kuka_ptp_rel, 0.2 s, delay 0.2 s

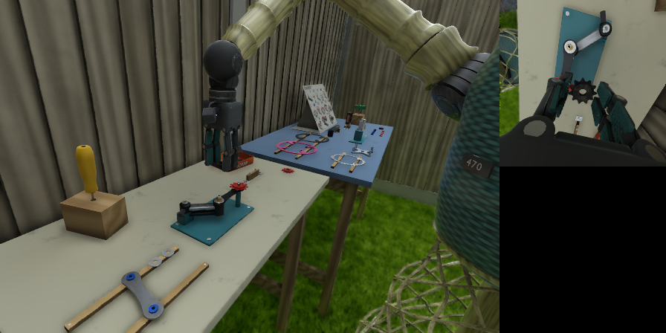R joints 135 34 33 115 -62 -54 -2, 666 -192 138, 0 0 -100, 83 -56 0, 45. Torso joints 594. Camera 609 415 369, -2 -93 -38, -100 0 6

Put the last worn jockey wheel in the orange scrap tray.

PTP_REL {A1 0.55, A2 3.67, A3 -2.93, A4 -0.58, A5 -2.20, A6 -0.08, A7 -2.11}
GRIP(38.8)
